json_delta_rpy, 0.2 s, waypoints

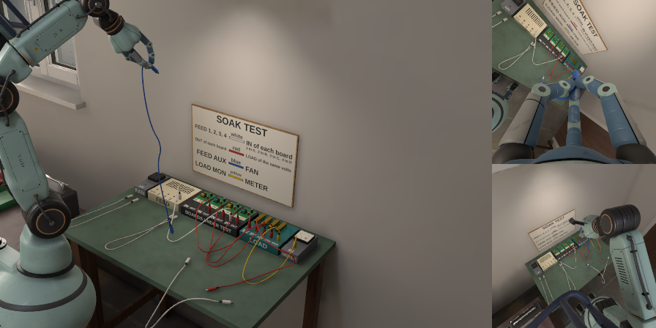R 329 -82 691, 62 -14 -77, 18 -93 32, 0, tips 0 -6 146, 10 5 148, -6 4 146. Base. Camera -757 -1201 1131, 74 51 -45, 58 -81 3

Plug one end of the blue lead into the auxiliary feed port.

{"arm": {"position": {"x": 0.8, "y": -3.0, "z": 33.1}, "rotation": {"roll": -0.3, "pitch": -0.9, "yaw": 0.0}, "thumb": {"thumb_x": 0.0, "thumb_y": 5.3, "thumb_z": -2.4}, "index": {"index_x": -14.5, "index_y": -7.2, "index_z": -8.0}, "middle": {"middle_x": 8.5, "middle_y": -2.0, "middle_z": -4.0}}}
